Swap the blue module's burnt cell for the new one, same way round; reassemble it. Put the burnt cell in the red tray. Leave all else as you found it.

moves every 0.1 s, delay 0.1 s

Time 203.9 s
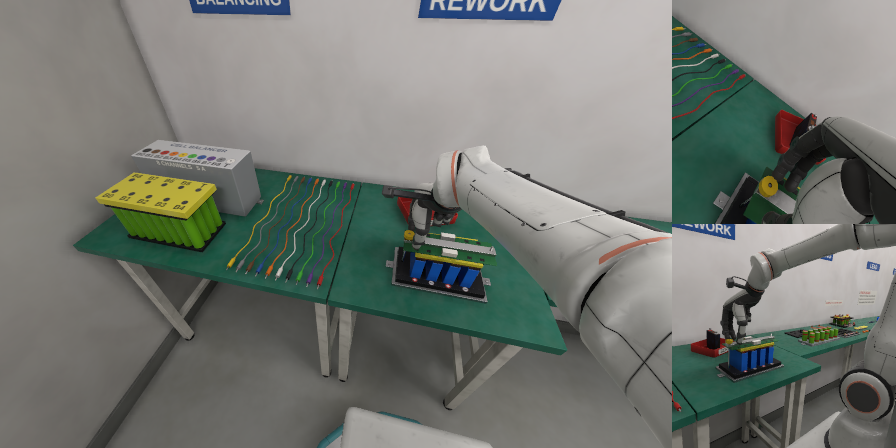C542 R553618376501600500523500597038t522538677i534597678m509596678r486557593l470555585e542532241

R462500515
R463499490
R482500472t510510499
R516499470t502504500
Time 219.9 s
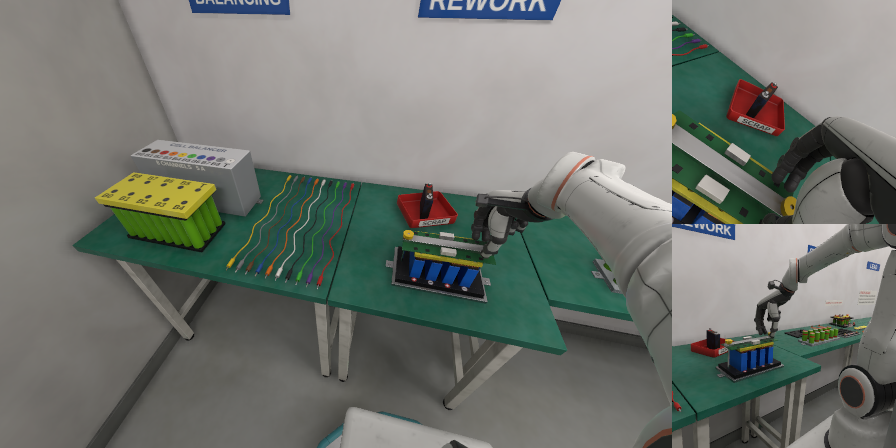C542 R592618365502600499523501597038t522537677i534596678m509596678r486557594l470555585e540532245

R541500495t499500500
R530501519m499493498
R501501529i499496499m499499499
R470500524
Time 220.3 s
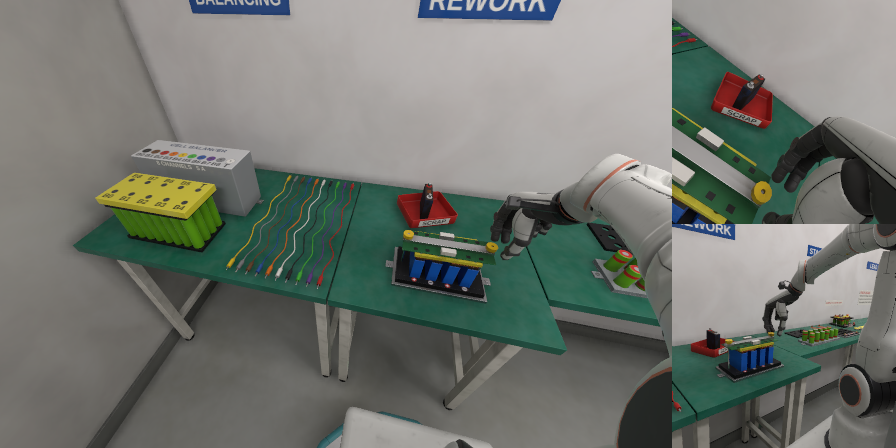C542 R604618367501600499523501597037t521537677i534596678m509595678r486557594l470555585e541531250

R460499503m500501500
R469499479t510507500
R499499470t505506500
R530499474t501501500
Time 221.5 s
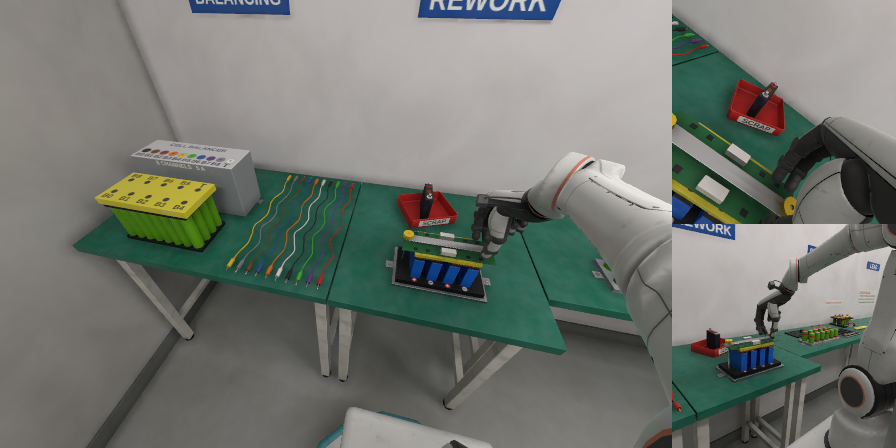C542 R592618365502600499523501597038t522536677i534596678m509596678r486557594l470555585e540532245

R540500495t499500500
R530501519m499493498
R502501529i498495499m500499500
R470500524i499499500
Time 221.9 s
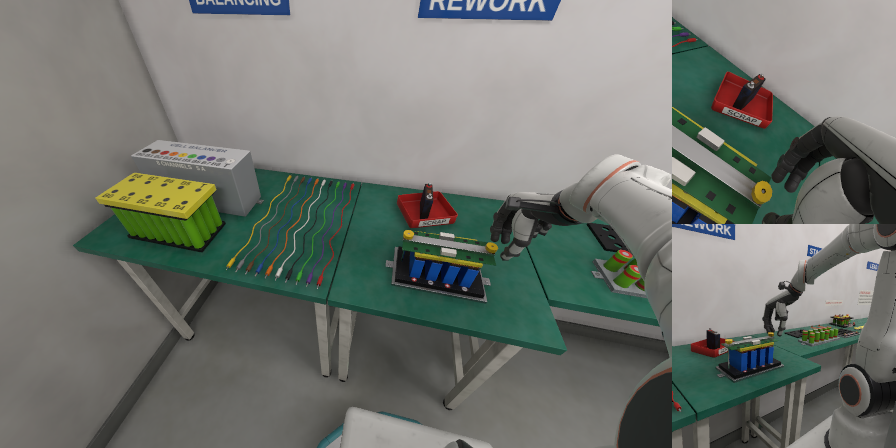C542 R604618367501600499523501597037t521537677i534596678m509595677r486557594l470555585e541531250

R460499502
R469499479t510506500
R498499470t506507499
R531499475t501502500
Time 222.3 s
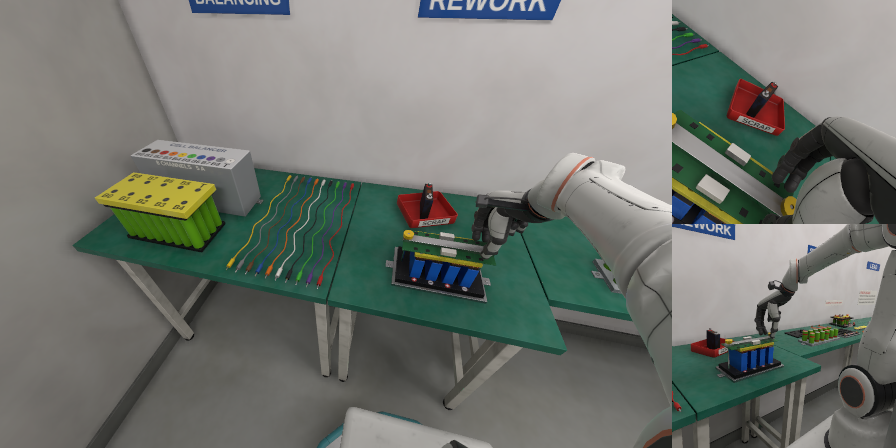C542 R592618365502600499523500597038t521536677i533595678m509596678r486557594l470555585e540532245

R541500495
R530501519t499499500i500498500m499493498
R502501529i499495499
R470500524i500499500m500500499
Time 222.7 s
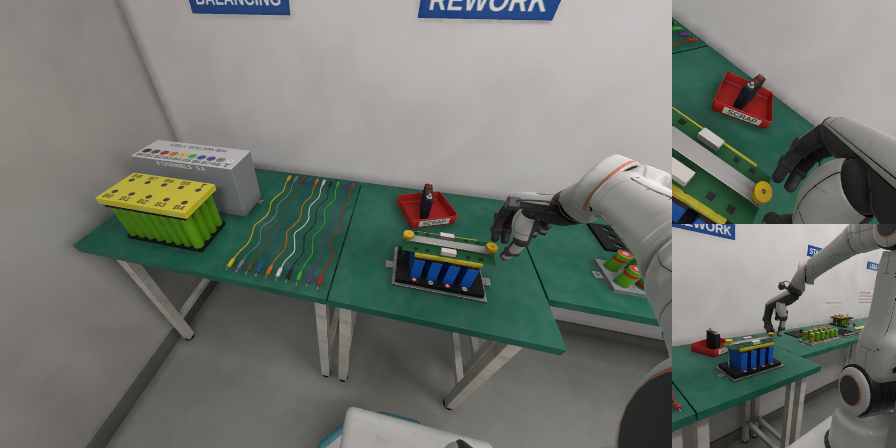C542 R604618367501600499523501597037t521537677i534596678m509596678r486557594l470555585e541531250

R460498503m500501500
R469499479t510506500
R498499469t507507500
R530499475t501502500
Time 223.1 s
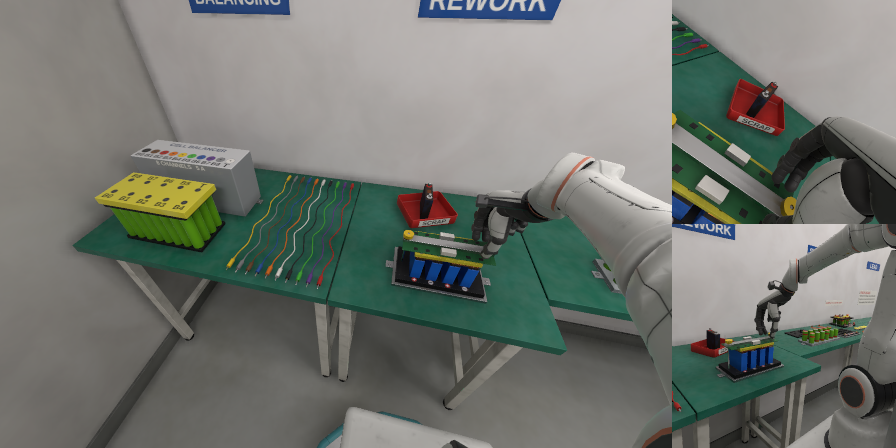C542 R592618365502600499523501597038t521536677i533595678m509597678r486557594l470555585e540532245

R541500496t499500500m500495499
R531501519m499492499
R508501523m500498500
R484500506
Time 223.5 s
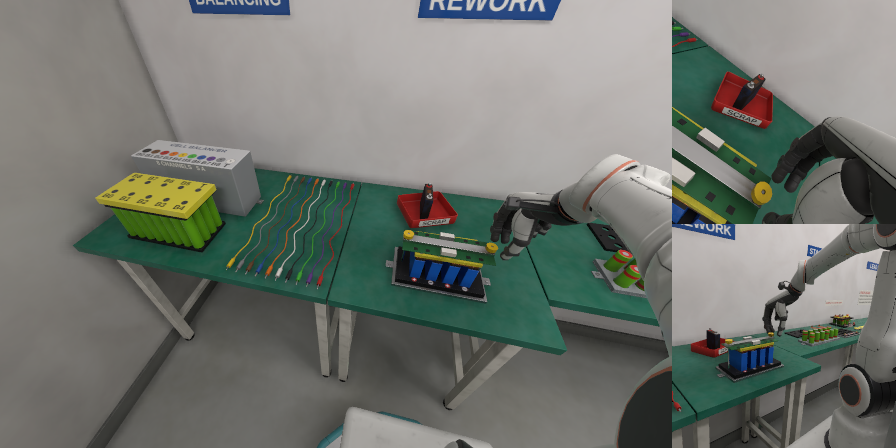C542 R604618367501600499523501597037t521537677i534596678m509595678r486557594l470555585e541531250

R478499493m500501500
R487498493
hold
hold
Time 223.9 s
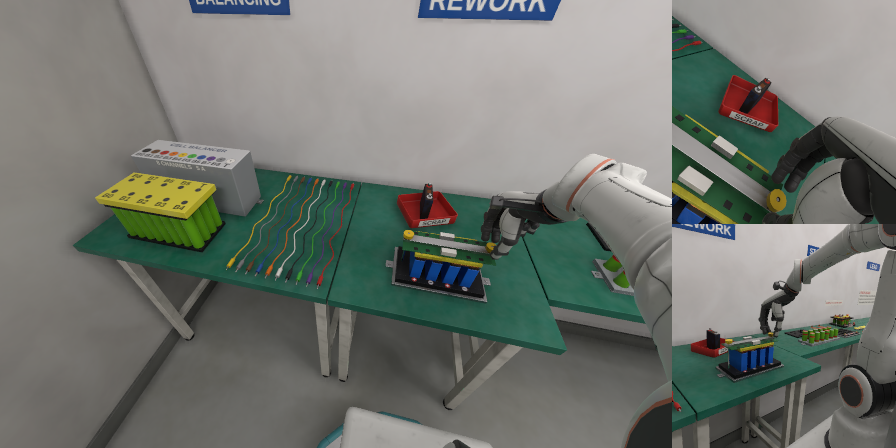C542 R598618366502600499523500597037t521537677i534595678m509596678r486557594l470555585e540531248

R487500494
R479500488
R503499485
R532499489
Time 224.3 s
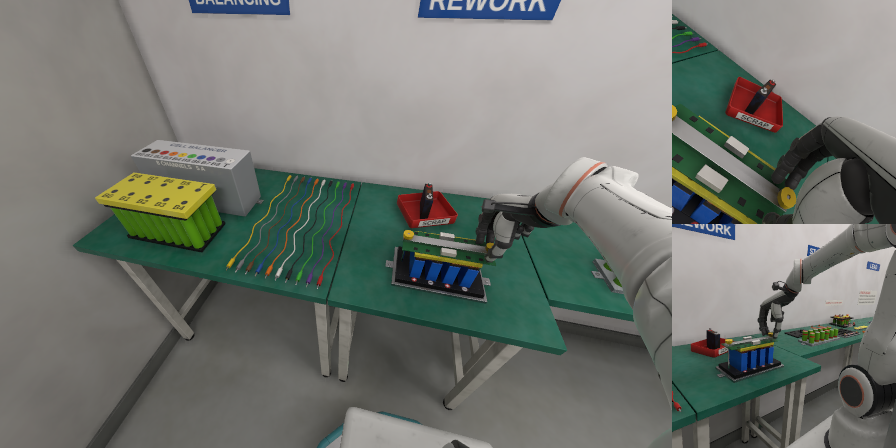C542 R593618363502600500523500597040t521537677i534595678m509602680r486557594l470555585e538532243

R535500509m500492498
R520501527
R486501528m500499500
R461499515m500501500
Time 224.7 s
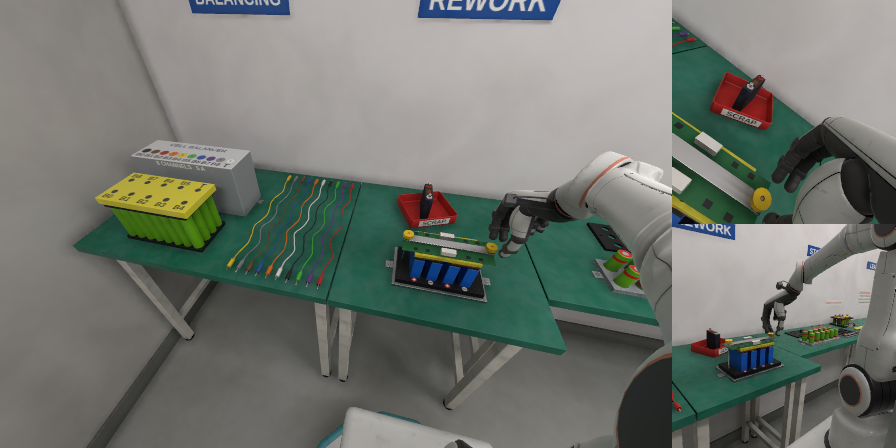C542 R603618369501600499523501597037t521537677i534596678m509595678r486557594l470555585e542531251

R462498490t506502500
R480499472t515508500
R515500471t505504500
R539500485t500501500
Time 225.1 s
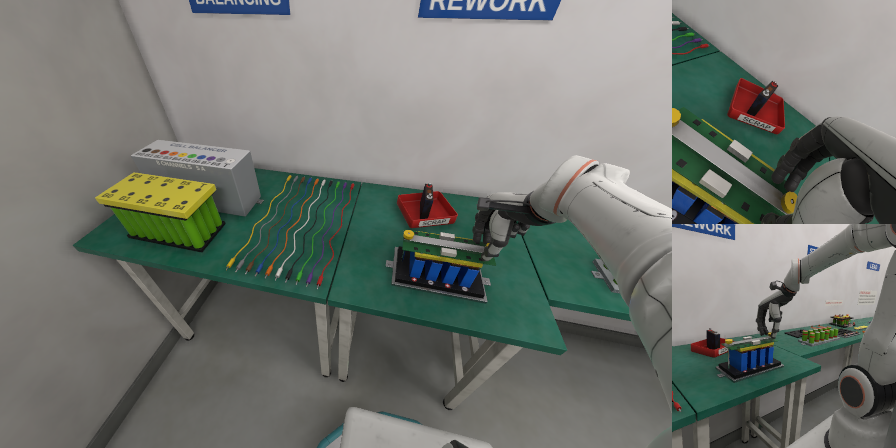C542 R592618364502600500523500597040t523537677i534595678m509600679r486557594l470555585e539532244

R538501508m499492498
R520501527
R486501528m500499500
R464499515
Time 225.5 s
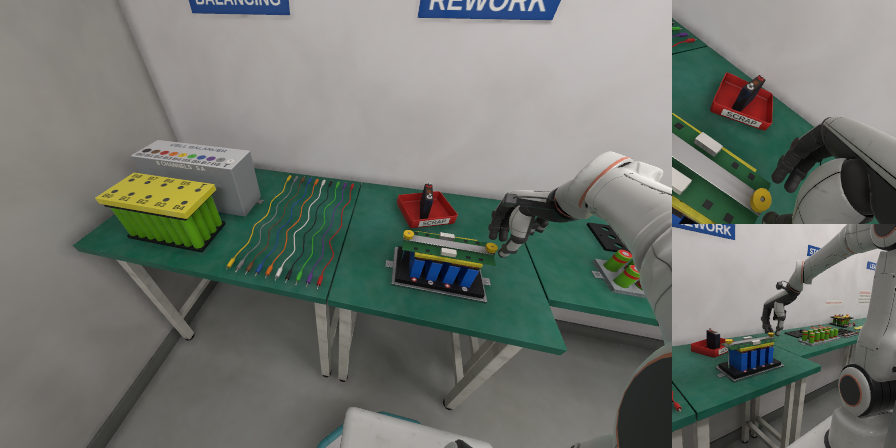C542 R603618369501600499523501597037t521537677i534596678m509595678r486557594l470555585e542531251

R475498496m500501500
R499500484t514508500
R510500486t507506499
Rt501501500
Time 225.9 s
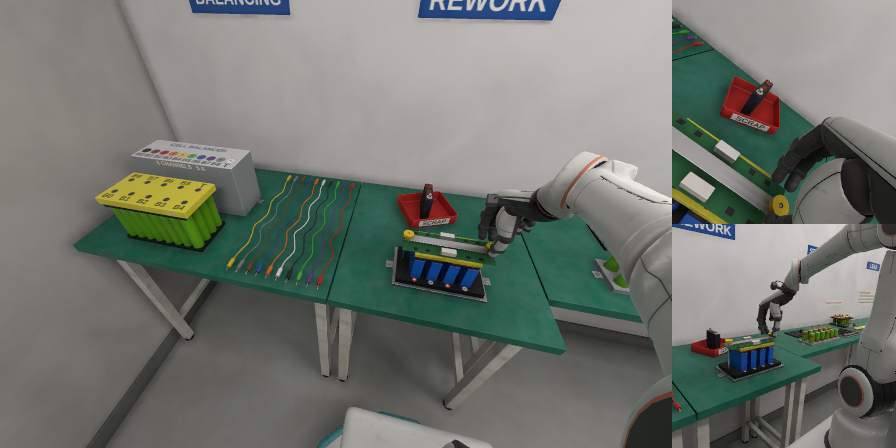C542 R597618367502600499523500597037t522537677i534595678m509596678r486557594l470555585e541531248

R501500499t499499500
Rt498499500
R500498500t499497500i500503500m500502500
R500490500t499492500i500509500m500508500
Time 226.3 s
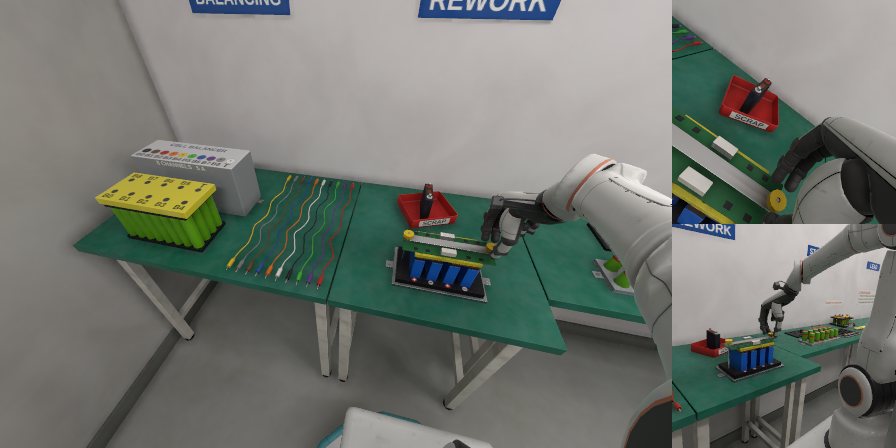C542 R598618366501600499523501597038t522537677i534595678m509596678r486557594l470555585e540531248

R500481498t500487500i500513500m500513500
R499474494i500510500
R498471489t500494500
R496465483
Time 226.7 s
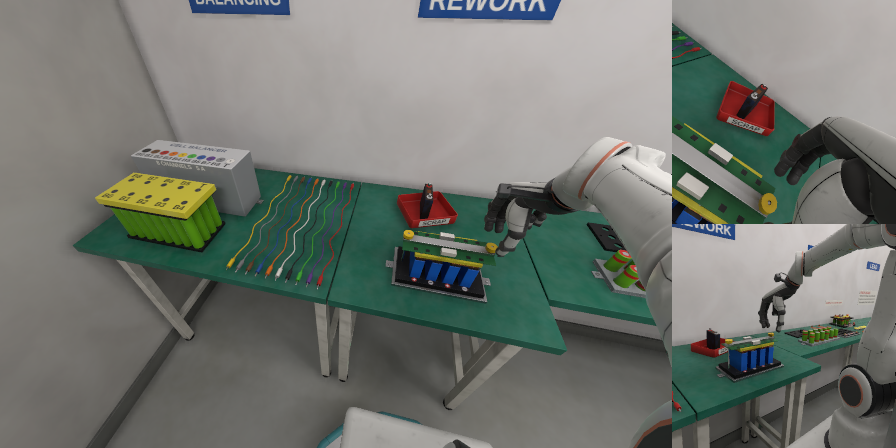C542 R597610365501600499523500597063t522525677i534609678m509609678r486557594l470555585e539532246

R495462479
R495468480
R497480484499500501500
R498490491
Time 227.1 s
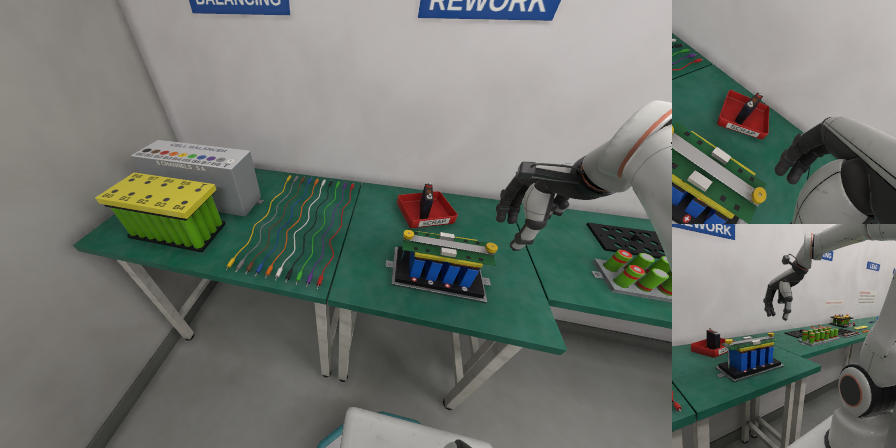C542 R596596357502600500523500597064t521524677i534609678m509609678r486557594l470555585e534533238

hold
R500500500
hold
hold
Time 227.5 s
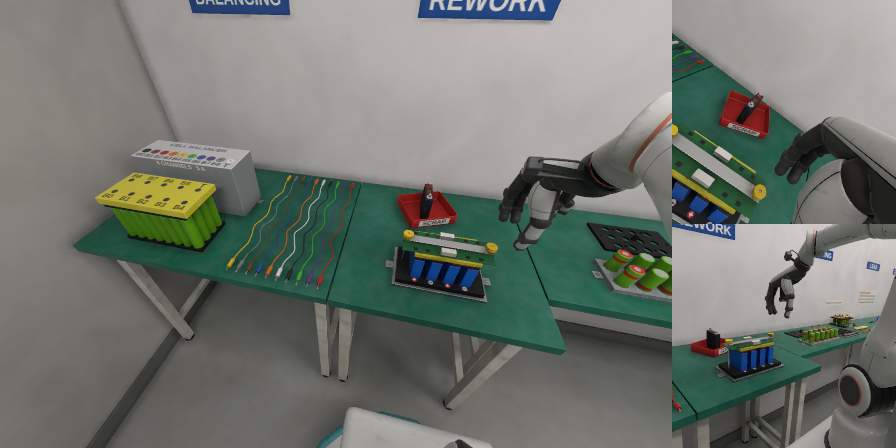C542 R595594355501600499523501597064t521524677i534609678m509609678r486557594l470555585e533533237

hold
hold
hold
hold
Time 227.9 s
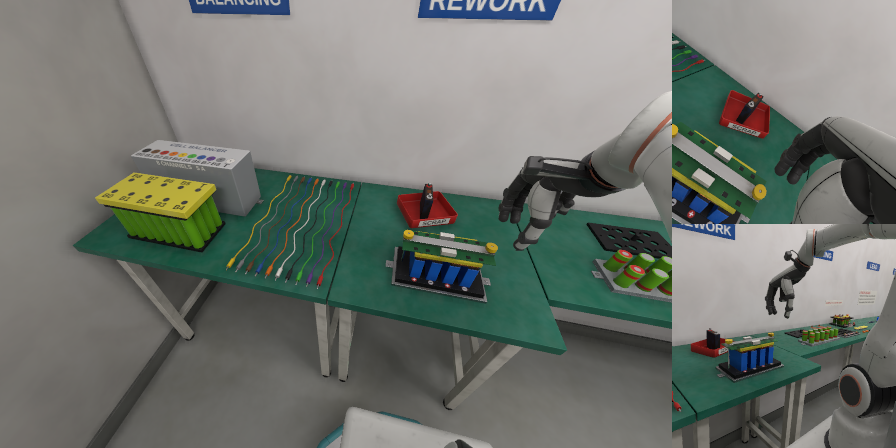C542 R595594355501600499523501597064t521524677i534609678m509609678r486557594l470555585e533533237

hold
hold
hold
hold
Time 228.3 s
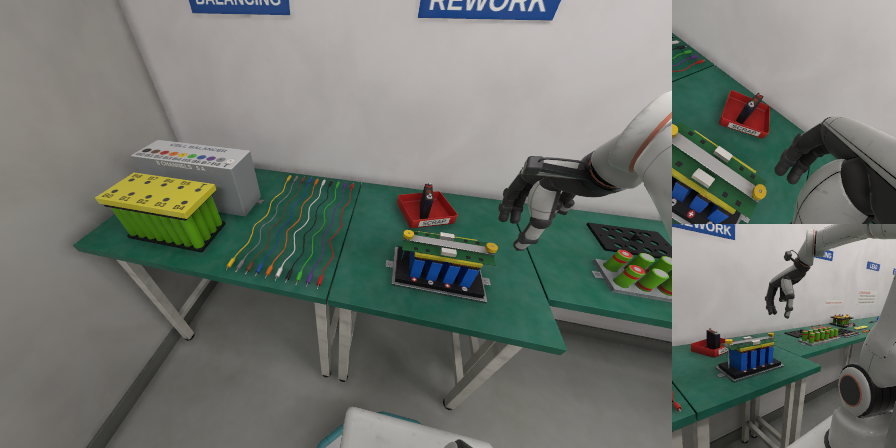C542 R595594355501600499523501597064t521524677i534609678m509609678r486557594l470555585e533533237

done
